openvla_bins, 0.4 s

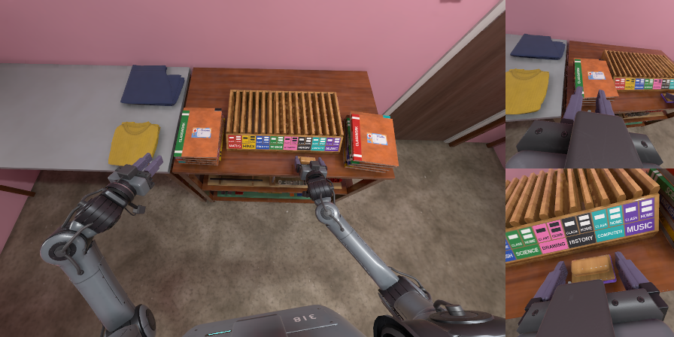R 246 -36 816, 6 -55 83, 100 7 -3, 91. L -317 -28 584, 22 -66 72, 97 22 -9, 28. Base. Camera 790, 0 -36 -93

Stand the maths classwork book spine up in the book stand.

127 140 102 128 128 128 248 128 128 128 128 128 128 75 128 128 128
